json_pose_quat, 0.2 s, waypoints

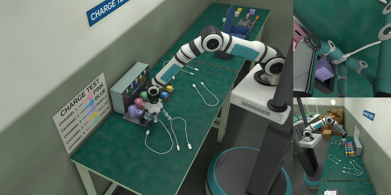R 540 401 41, 3 1 -100, -22 98 0, 11, tips 0 -13 132, 99 -32 140, 7 12 132, -8 11 132, -93 -30 143. Base. Camera -249 1256 1218, 53 -54 -65, -75 -65 -7
{"arm": {"position": [0.540, 0.401, 0.041], "rotation": [0.016, -0.109, 0.994, 0.003], "gripper": 0.011, "thumb": [0.000, -0.013, 0.132], "index": [0.099, -0.032, 0.140], "middle": [0.007, 0.012, 0.132], "ring": [-0.008, 0.011, 0.132], "little": [-0.093, -0.030, 0.143]}, "base": [0.000, 0.000, 0.000]}

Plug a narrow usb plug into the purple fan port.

{"arm": {"position": [0.540, 0.401, 0.039], "rotation": [0.010, -0.109, 0.994, 0.001], "gripper": 0.000, "thumb": [0.000, -0.007, 0.128], "index": [0.100, -0.032, 0.140], "middle": [0.005, 0.007, 0.128], "ring": [-0.006, 0.005, 0.128], "little": [-0.090, -0.029, 0.145]}}
